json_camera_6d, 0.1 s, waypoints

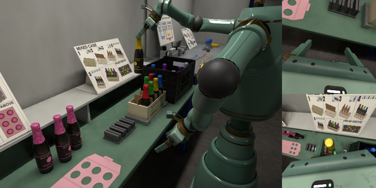R -13 -332 1075, -66 64 39, 14 -40 90, 30. L 100 208 819, -56 56 61, 49 -36 79, 110. Base. Camera 610, 1 -91 -41
{"right": {"position": [-0.013, -0.332, 1.075], "rotation": [-0.739, -0.651, -0.174, 0.144, -0.405, 0.903], "gripper": 0.030}, "left": {"position": [0.100, 0.208, 0.819], "rotation": [-0.663, -0.745, 0.076, 0.493, -0.359, 0.792], "gripper": 0.110}, "base": [0.000, 0.000, 0.000]}

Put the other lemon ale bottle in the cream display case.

{"right": {"position": [-0.034, -0.252, 1.067], "rotation": [-0.745, -0.631, -0.215, 0.083, -0.409, 0.909], "gripper": 0.000}, "left": {"position": [0.100, 0.208, 0.820], "rotation": [-0.660, -0.748, 0.072, 0.494, -0.360, 0.792], "gripper": 0.110}, "base": [0.000, 0.000, -0.001]}
